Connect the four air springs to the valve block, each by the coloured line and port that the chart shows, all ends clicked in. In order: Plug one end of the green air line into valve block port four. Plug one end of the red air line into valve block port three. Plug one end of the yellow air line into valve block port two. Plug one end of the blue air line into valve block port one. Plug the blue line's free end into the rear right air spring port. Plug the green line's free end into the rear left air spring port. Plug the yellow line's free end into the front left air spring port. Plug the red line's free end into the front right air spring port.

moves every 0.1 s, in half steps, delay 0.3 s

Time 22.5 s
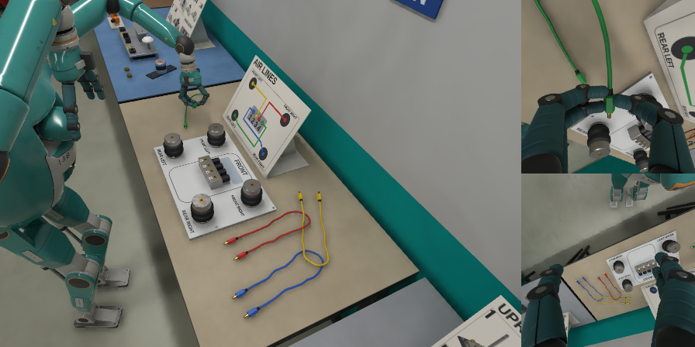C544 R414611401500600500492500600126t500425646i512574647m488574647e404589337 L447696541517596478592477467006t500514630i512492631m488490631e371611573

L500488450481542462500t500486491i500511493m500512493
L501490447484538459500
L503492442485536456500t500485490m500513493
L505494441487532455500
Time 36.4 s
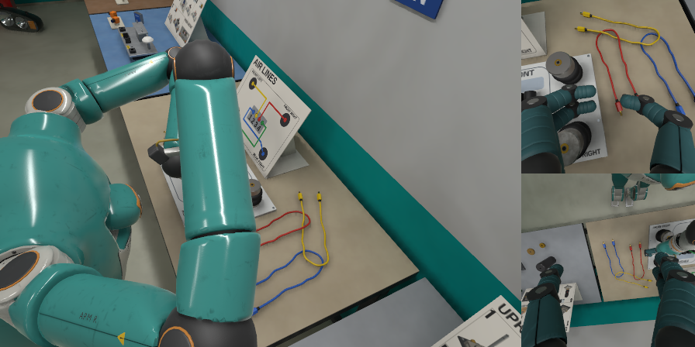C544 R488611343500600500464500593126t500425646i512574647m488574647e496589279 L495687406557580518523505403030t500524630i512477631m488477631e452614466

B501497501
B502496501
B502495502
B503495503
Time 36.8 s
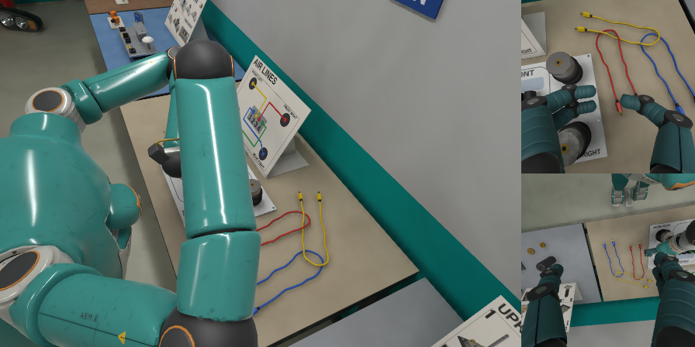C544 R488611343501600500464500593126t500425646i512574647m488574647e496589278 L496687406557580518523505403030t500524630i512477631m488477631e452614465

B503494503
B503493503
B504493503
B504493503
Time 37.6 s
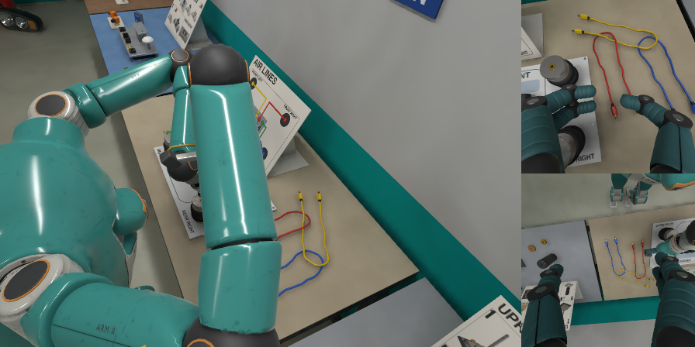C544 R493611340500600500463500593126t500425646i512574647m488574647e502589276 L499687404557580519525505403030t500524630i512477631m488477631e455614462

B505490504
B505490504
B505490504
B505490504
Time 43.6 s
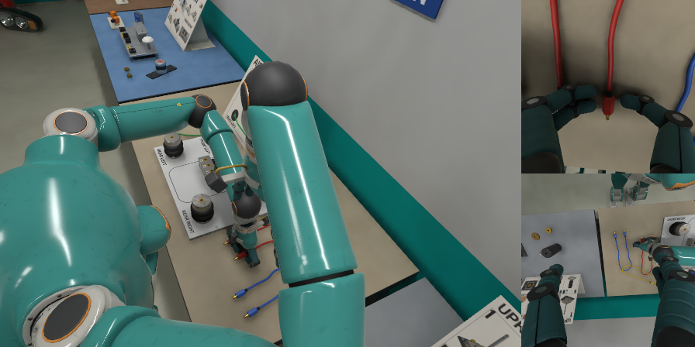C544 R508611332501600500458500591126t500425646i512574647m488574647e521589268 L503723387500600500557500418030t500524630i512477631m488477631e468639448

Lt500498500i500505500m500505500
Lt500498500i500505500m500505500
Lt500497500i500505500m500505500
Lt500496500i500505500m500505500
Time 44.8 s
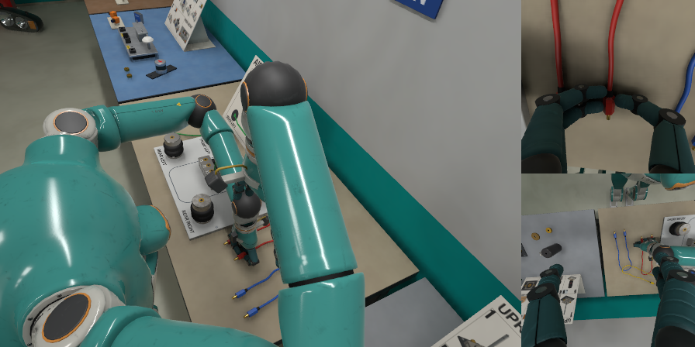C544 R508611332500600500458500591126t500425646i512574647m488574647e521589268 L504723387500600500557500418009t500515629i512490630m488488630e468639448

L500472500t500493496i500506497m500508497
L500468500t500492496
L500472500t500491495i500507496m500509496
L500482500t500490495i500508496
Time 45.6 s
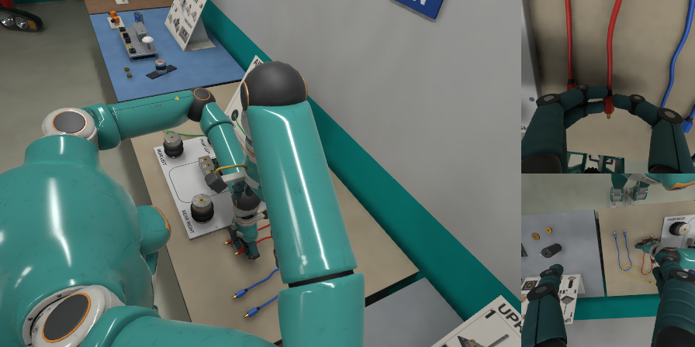C544 R508611332501600500458500591126t500425646i512574647m488574647e521589268 L503715387500600500557500418006t500514629i512491630m488489631e467634449

L500474500497498497500i500510494m500512494
L501450502495498493500t500487492
L504436505491496484500t500486491i500511493m500513493
L508432508486494478500
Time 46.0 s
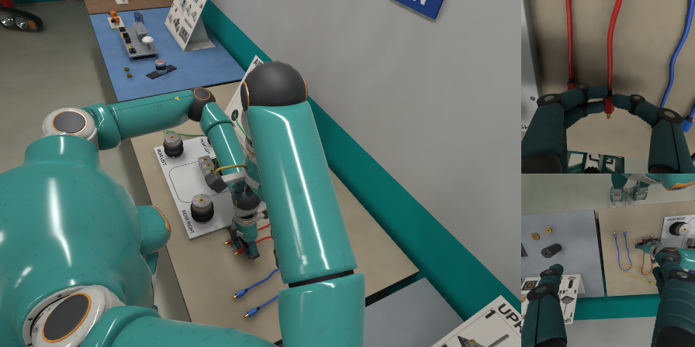C544 R509611332500600500458500591126t500425646i512574647m488574647e521589268 L503714387500600500557500418006t500514629i512491630m488489631e467633450

L521436519483492470500
L539442529480490465500t500485490i500512493m500514492
L551450537478490464500
L556456543480490465500
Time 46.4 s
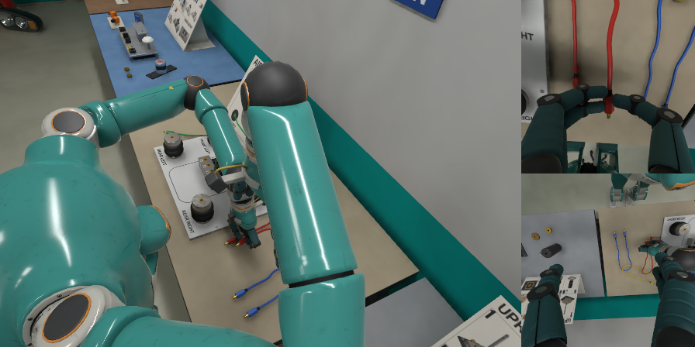C544 R508611332500600500458500591126t500425646i512574647m488574647e521589268 L505700388513599492559485420006t500513629i512491630m488489631e459626458

L560462548482488464500t500483489i500513492m500515492e444498538
L563464553482488464500
L562466556484488463500
L559468559484486463500t500483488i500514491m500516491
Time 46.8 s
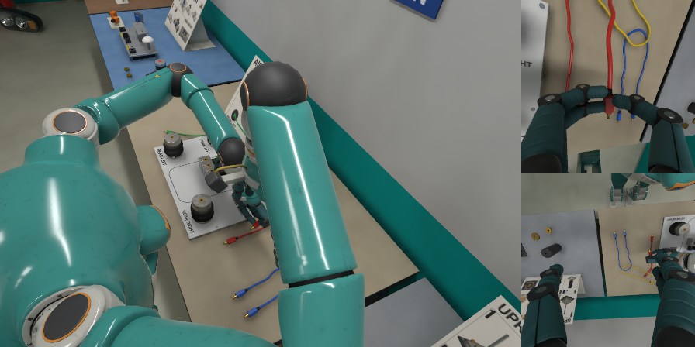C544 R508611332500600500458500591126t500425646i512574647m488574647e521589268 L517690396540590480557459429006t500514630i512492631m488489631e447625468

L552472563486484463500
L545474563488484462500
L534476563489484461500
L523480566492484462500
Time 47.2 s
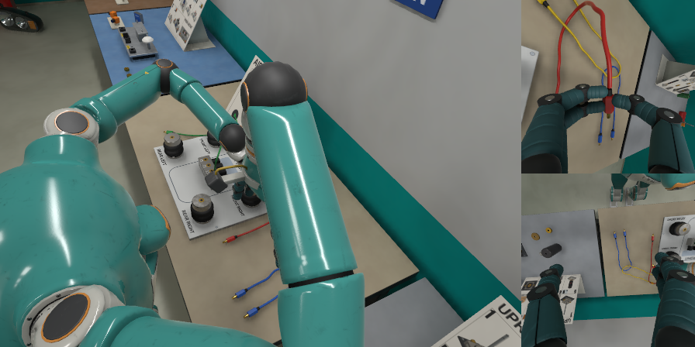C544 R508612332500600500458500591126t500425646i512574647m488574647e521589268 L531682409564573475549436441006t500513630i512492631m488489631e436629473

L508486568497486464500
L495490568502488464500
L477494567511490465500
L461498565520492465500
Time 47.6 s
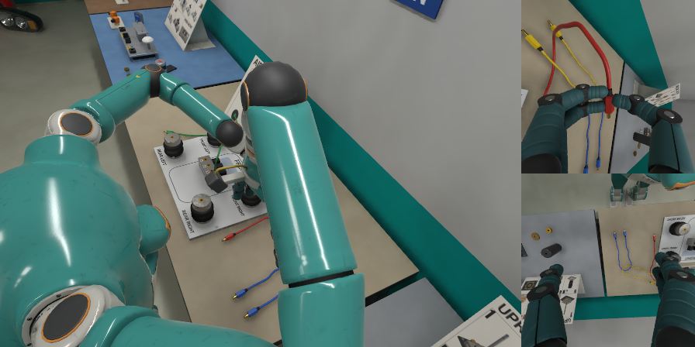C544 R508611332500600500458500591126t500425646i512574647m488574647e521589268 L537677423584550479536420451006t500513630i512492631m488489631e425637477

L442500563527494466500
L429502557531496471500e393550495
L419502553534498474500
L412500549536498478500
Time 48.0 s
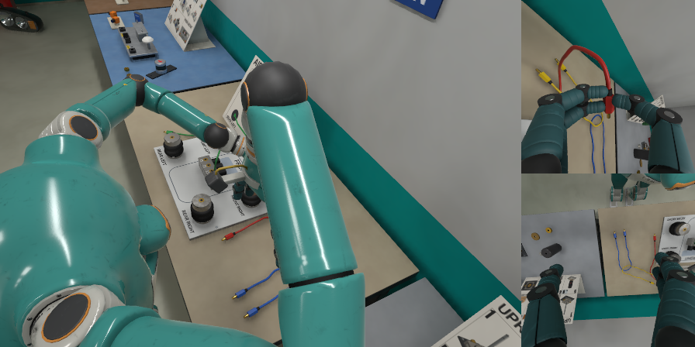C544 R509611332500600500458500591126t500425646i512574647m488574647e521589268 L532675438595529489519419445006t500513630i512492631m488489631e407648478

L408500545538498481500
L408502538537498484500
L410502533534500487500
L413500530532502488500
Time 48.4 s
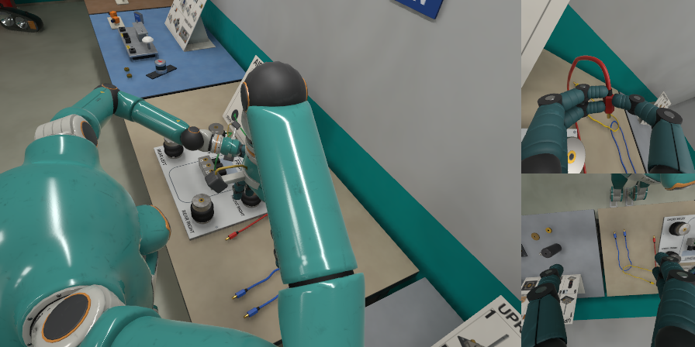C544 R508611332500600500458500591126t500425646i512574647m488574647e521589268 L513675449599514496507433426006t500513630i512492631m488489631e383653475

L420500526530502489500
L427502523529500492500
L435500520530502493500
L438502518530502493500e442572408
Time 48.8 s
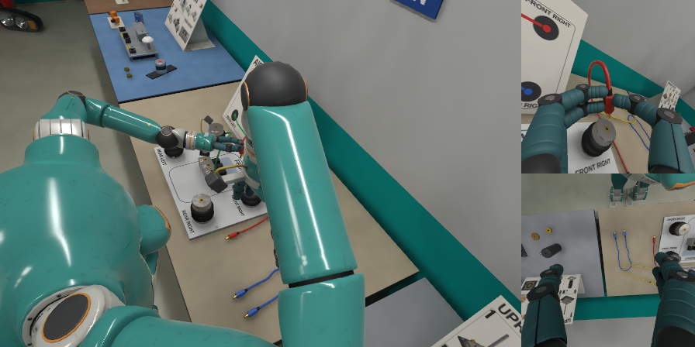C544 R508611332500600500458500591126t500425646i512574647m488574647e521589268 L494675456600507497501453412006t500513630i512492631m488489631e360660463

L432512519538504492500e455588387
L429528518547506492500e479604367
L455560513542506492500e522616372
L489590505531506495500e560612388
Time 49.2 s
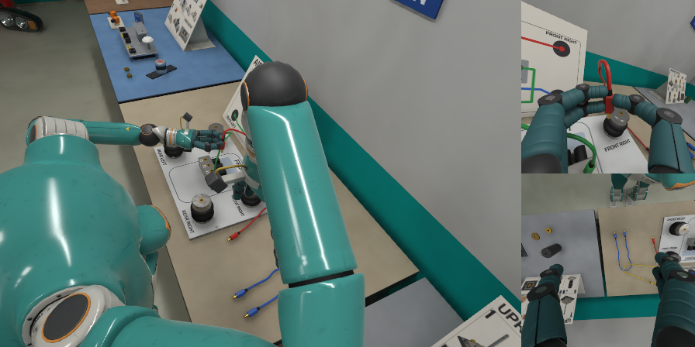C544 R509612332500600500458500591126t500425646i512574647m488574647e521589268 L479676461600503497498475403006t500513630i512492631m488489631e346675443

L511592500516504497500e567584418
L513574499506502499500e558556442
L505548498e537532464
L504520498501500502500e519516483
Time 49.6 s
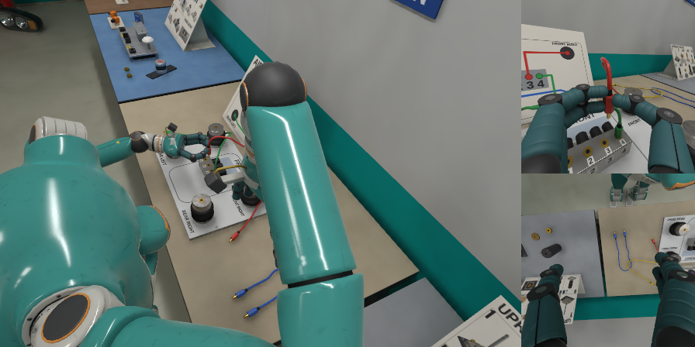C544 R508611332501600500458500591126t500425646i512574647m488574647e521589268 L472690463600499493493502400006t500513630i512492631m488489631e355697420

hold
hold
hold
hold
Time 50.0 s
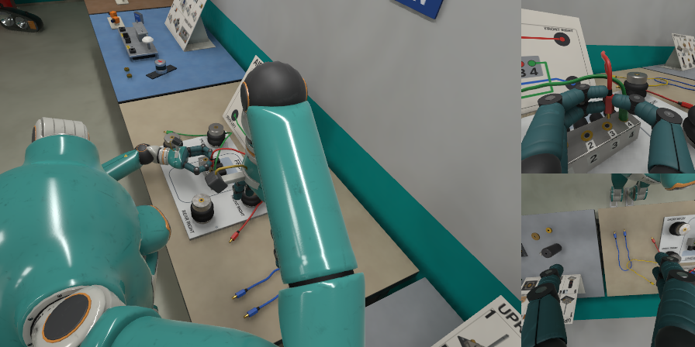C544 R508611332501600500458500591126t500425646i512574647m488574647e521589268 L473699462600500493493504400006t500513630i512492631m488489631e361702415

hold
R500502500 L500498500
R503508501 L500496500
R505518502499500503500e508516503 L500496500501500497500e497508503
R503526503e513528505 Le494516507
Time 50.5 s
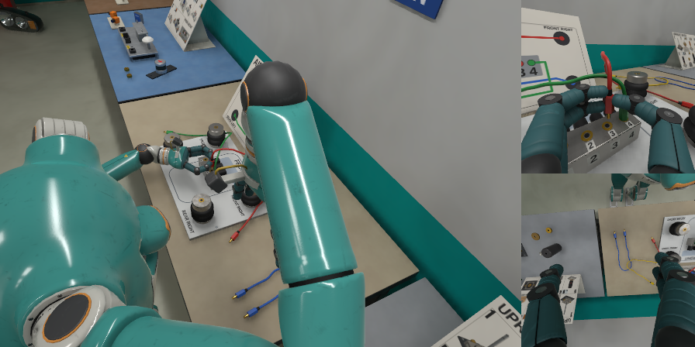C544 R508612332500600500458500591126t500425646i512574647m488574647e521589268 L473698462600500493493504400006t500513630i512492631m488489631e361701415

R503532501e516536506 Le492522512
R499530498e512534503 Le492522517
R497534499e512538503 Le490524517
R497534499e511536504 Le490524517
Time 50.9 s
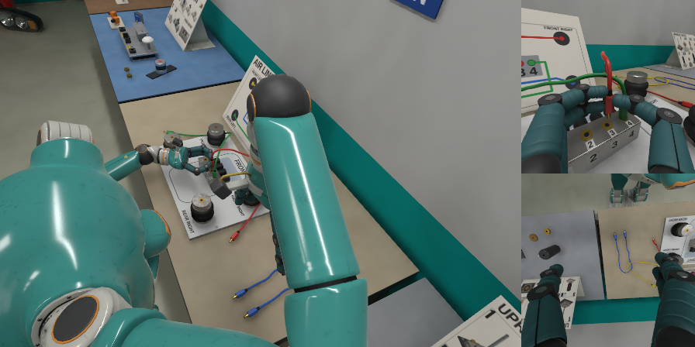C544 R509617333499600499458500591126t500425646i512574647m488574647e524594269 L473698462600500493493504400006t500513630i512492631m488489631e359704416

R497532499e508536503 L500498500e490524517
R497528499e505530502 L500500500e492522517
R497524499e504526500 Le493518514
R497518499501500497500e503518501 Le496514511
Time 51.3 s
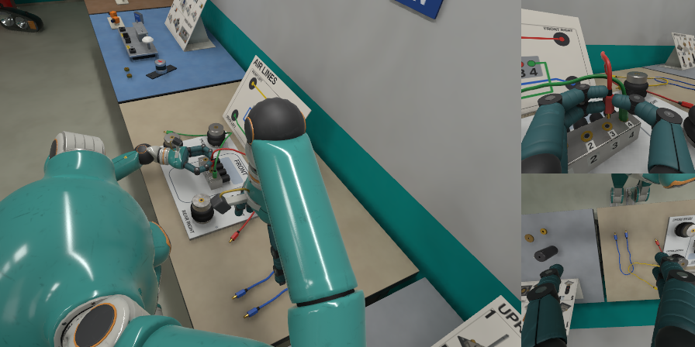C544 R509625332499600500458500591126t500425646i512574647m488574647e526602270 L473698462600500493493504400006t500513630i512492631m488489631e357709420

R497512499e502512499 L500502500500500500500
R497504499 L500502500
hold
hold
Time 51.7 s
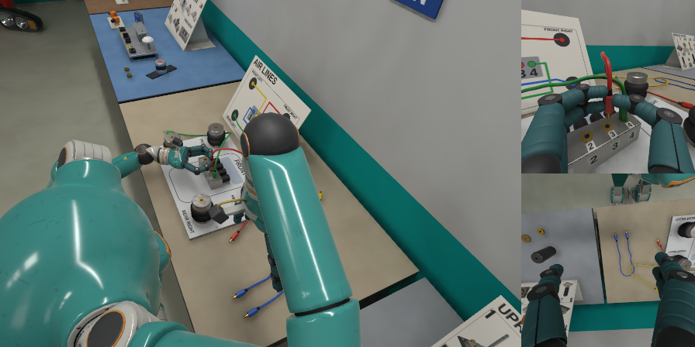C544 R509629332501600500458500591126t500425646i512574647m488574647e527607270 L473698462600500493493504400006t500513630i512492631m488489631e355712423

L500504500
L496508502497500499500
L495512502
L495514502497500499500
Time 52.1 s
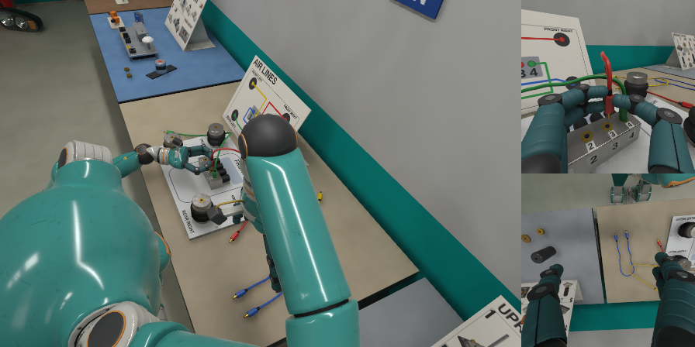C544 R508629332501600500458500591126t500425646i512574647m488574647e527607270 L473698462600500493493504400006t500513630i512492631m488489631e355712423

L499512503
L501510502
L500510500
L499514498
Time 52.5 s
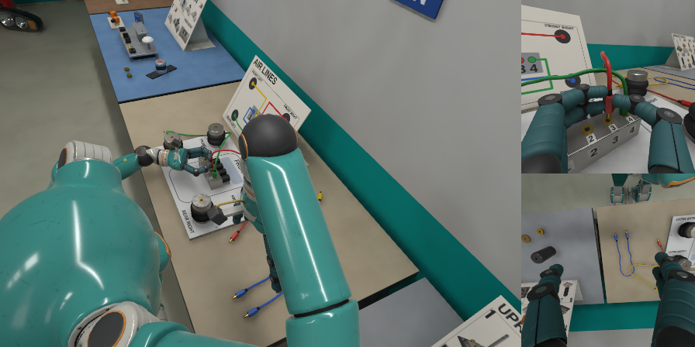C544 R508629332501600500458500591126t500425646i512574647m488574647e527607270 L472701463600499493493503400006t500513630i512492631m488489631e356713421

R500500500 L499516498
L500512500
hold
hold
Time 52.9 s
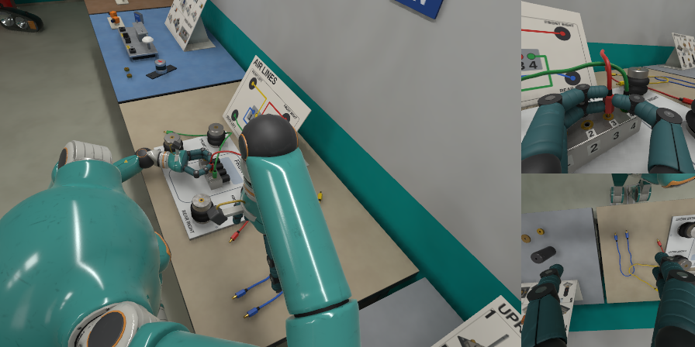C544 R508629332501600500458500591126t500425646i512574647m488574647e527607270 L472703463600498493493503400006t500513630i512492631m488489631e357714419

hold
L500510500
L500516500
L500520500
L500522500
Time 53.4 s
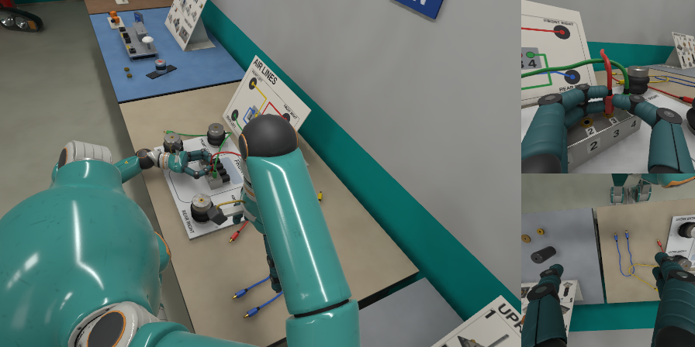C544 R508629332501600500458500591126t500425646i512574647m488574647e527607270 L472704463600498493493503400006t500513630i512492631m488489631e357714419

hold
L500514500
hold
hold
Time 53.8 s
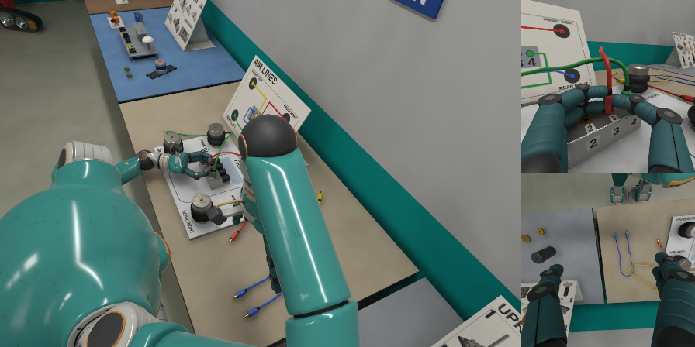C544 R508629332501600500458500591126t500425646i512574647m488574647e527607270 L472706463600498493493503400006t500513630i512492631m488489631e358715418

L500516500
L500520500
L500522500
hold
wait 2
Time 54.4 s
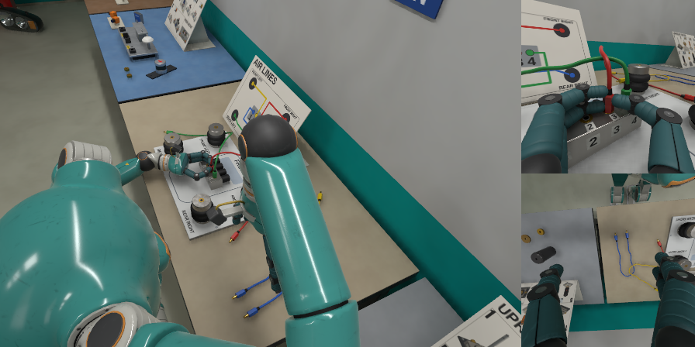C544 R508629332501600500458500591126t500425646i512574647m488574647e527607270 L472706463600498493493503400006t500513630i512492631m488489631e358715418

hold
L500512500
L499502498
L499500498
hold
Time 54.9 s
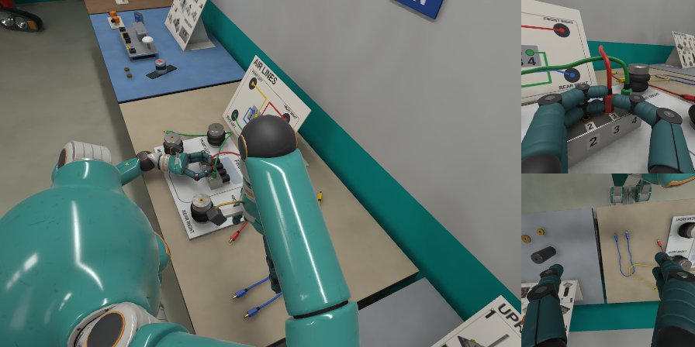C544 R508629332501600500458500591126t500425646i512574647m488574647e527607270 L472706463600498493493503400006t500513630i512492631m488489631e358715418

L501500497500500500500
hold
Lt500483488
Lt500489493i500508494m500510494
Lt500501498i500495498m500498498
Lt500510501i500488499m500489499
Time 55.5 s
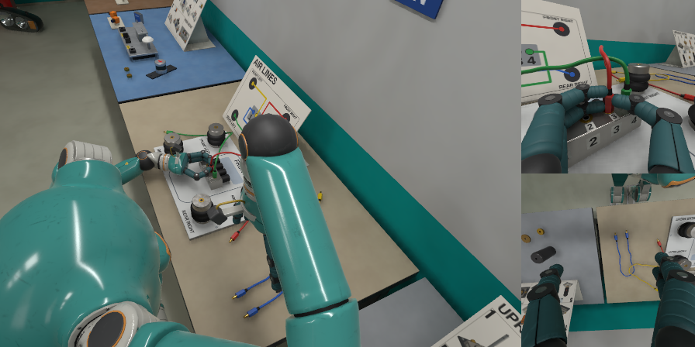C544 R508629332501600500458500591126t500425646i512574647m488574647e527607270 L472706463600499493493503400006t500513630i512492631m488489631e357714418

L500502500t500512500i500486499m500488499
Lt500511501i500488501m500489500
Lt500505500i500494500m500495500
L500500500t500501500i500498501
hold
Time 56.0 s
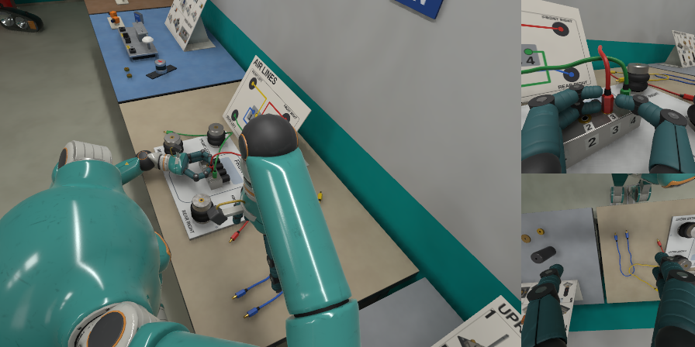C544 R508629332501600500458500591126t500425646i512574647m488574647e527607270 L472706463600499493493503400025t500522630i512481630m488480630e358715418

Lt500499500
L498500501m500501500
L487496501500500504500
L475490502501500508500
L462486504501500513500
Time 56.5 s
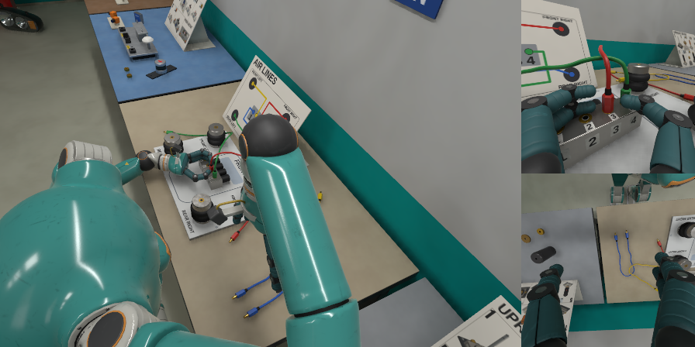C544 R508629332501600500458500591126t500425646i512574647m488574647e527607270 L472706463600499493493503400031t500524630i512477631m488476630e357715418

L453482503501500517500
L444478503502500519500
L441476504502500519500
L439476505500502520500
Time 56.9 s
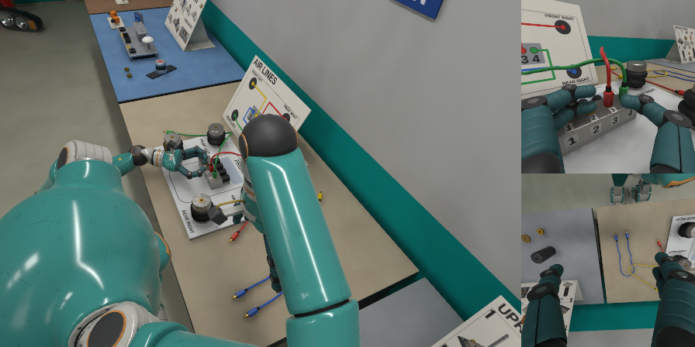C544 R508629332501600500458500591126t500425646i512574647m488574647e527607270 L465703463599508493493503400030t500524630i512477631m488477630e349707420

L441474504503502521500
L449460503507508521500
L461446500510516518500
L488446497513526514500
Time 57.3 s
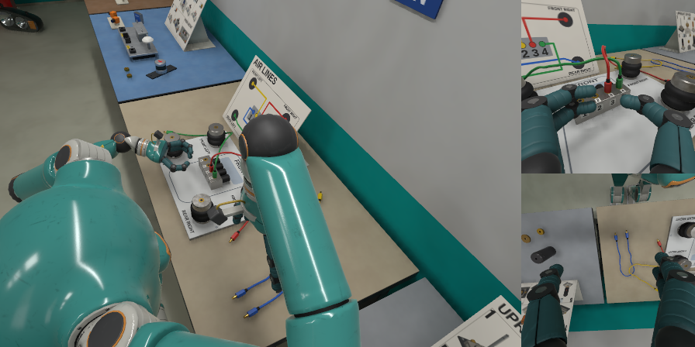C544 R508629332501600500458500591126t500425646i512574647m488574647e527607270 L451698464597523493492503400030t500524630i512477631m488477630e338693421

L516454491514534511500
L546464484513540505500
L569472478513544499500e558486608
L583476475514546496500
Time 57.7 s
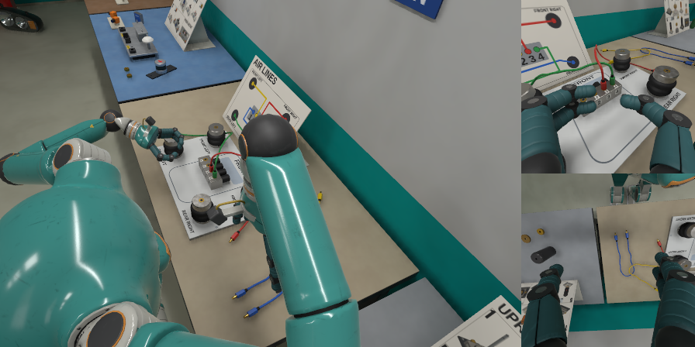C544 R508629332501600500458500591126t500425646i512574647m488574647e527607270 L448687463591536479474510404030t500524630i512477631m488477630e336682432

L586480471518546496500
L587482470522544495500
L588484468526544495500e609486590
L588486466529542496500e613482579
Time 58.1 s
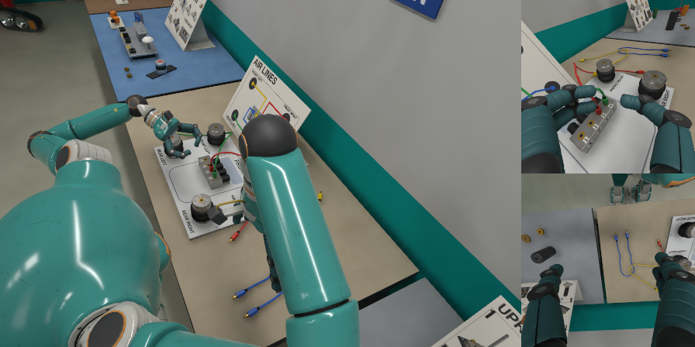C544 R508629332501600500458500591126t500425646i512574647m488574647e527607270 L464682457580539453443521420030t500524630i512477631m488477630e351679456

L585490465530538498500e614464570
L581494465528532505500e615458559
L577498466526526510500e615450548
L569500468524518516500e604438537
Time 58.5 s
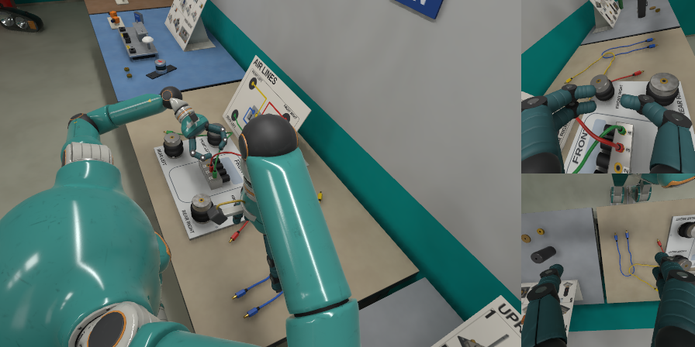C544 R508629332501600500458500591126t500425646i512574647m488574647e527607270 L483679449563548439423536448030t500524630i512477631m488477630e376674473

L560506472523510518500e596450525
L555508471523504523500e597468516
L554512470524502524500
L554514470528500525500
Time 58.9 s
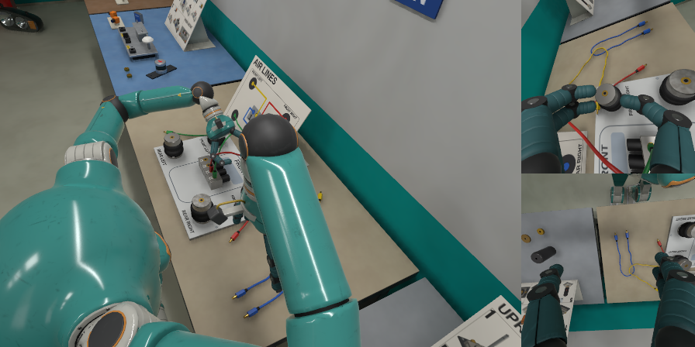C544 R508629332501600500458500591126t500425646i512574647m488574647e527607270 L498680442547566441412534467030t500524630i512477631m488477630e398663482

L552516469529498527500
L548518470531494526500
L546522471531492526500
L544524470532492528500
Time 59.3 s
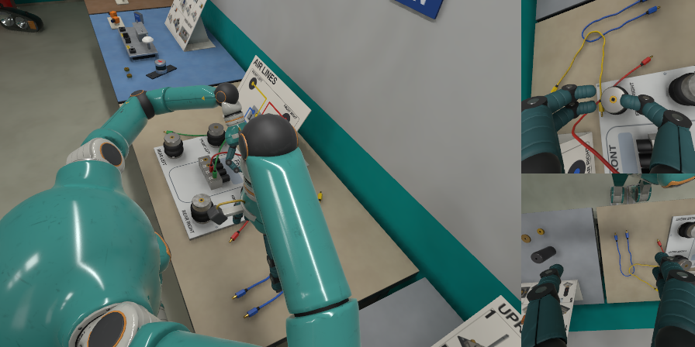C544 R508629332501600500458500591126t500425646i512574647m488574647e527607270 L509684436532584456406522474030t500524630i512477631m488477630e422660482

L542526471534492527500
L539532470533490525500
L539540470530488524500
L534548472526490519500e571484453
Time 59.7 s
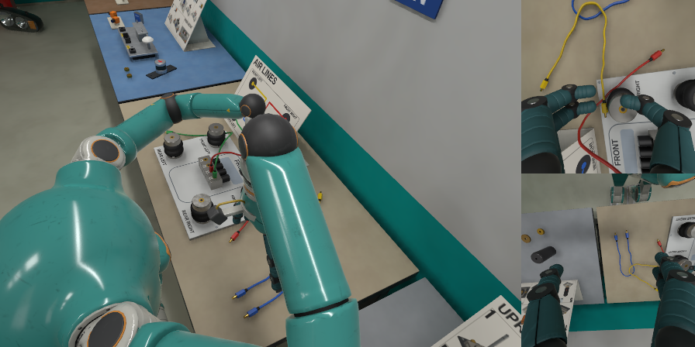C544 R508629332501600500458500591126t500425646i512574647m488574647e527607270 L518689431515597479404508472030t500524630i512477631m488477630e446658475

L529556476519494513500e549492463
L520556485510496507500e527510477
L508556492
L502536499
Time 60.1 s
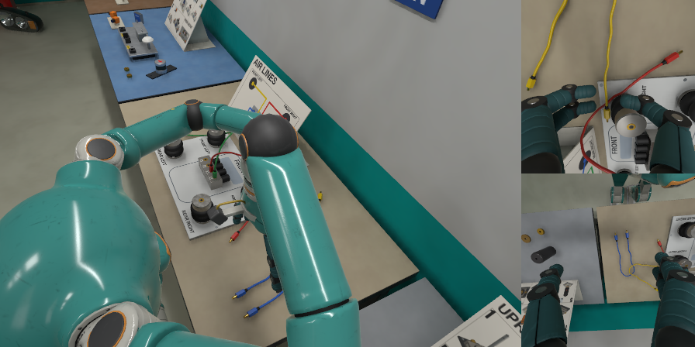C544 R508629332501600500458500591126t500425646i512574647m488574647e527607270 L525699425501600498406500466030t500524630i512477631m488477630e462656465

hold
L500502500
hold
Lt500499500i500502500m500501501
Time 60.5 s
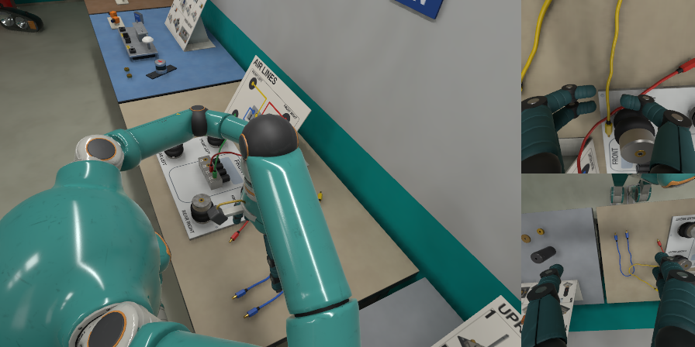C544 R508629332501600500458500591126t500425646i512574647m488574647e527607270 L526707424500600500406499465030t500524630i512477631m488477630e463659464

L501512493500504500500t500498499i500502499m500502500
L502528484500508500500t500499500i500501500m500501500
L501540482500510500500t500497499i500503499m500503499
L501546488500510500500t500500501i500501500m500501500
L501544493500508500500t500497499i500503499m500503499
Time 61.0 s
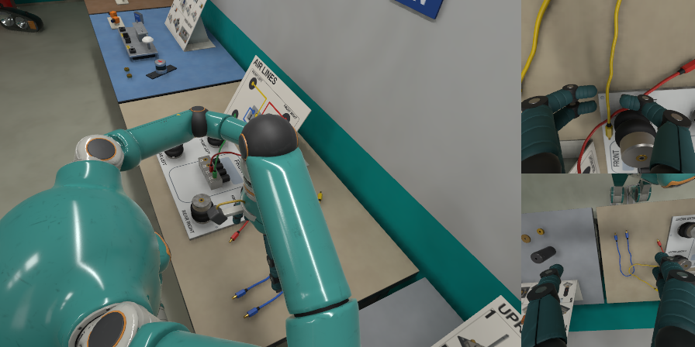C544 R508629332501600500458500591126t500425646i512574647m488574647e527607270 L526710423500600500405499468027t500523629i512478630m488478631e464661463

L501536497t500501500i500500501m500500501
L500526500t500497499i500502500m500502500
L500516500t500500501i500500501m500500501
L500508500
